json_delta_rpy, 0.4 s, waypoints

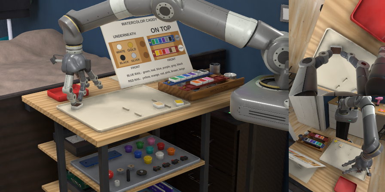R 761 205 47, 0 1 -100, 18 -98 -1, 23, tips 0 -25 175, 30 124 158, 0 21 177, -30 124 158. Camera -444 1458 639, 55 -77 -33, -82 -58 -1

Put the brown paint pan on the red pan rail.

{"arm": {"position": {"x": 0.3, "y": 0.3, "z": -7.7}, "rotation": {"roll": 0.0, "pitch": -0.1, "yaw": 0.0}, "grip": 0.16, "thumb": {"thumb_x": 0.0, "thumb_y": 0.6, "thumb_z": 0.4}, "index": {"index_x": 0.0, "index_y": 0.9, "index_z": -1.9}, "middle": {"middle_x": 0.0, "middle_y": 1.6, "middle_z": 1.0}, "ring": {"ring_x": 0.0, "ring_y": 0.7, "ring_z": -0.5}}}
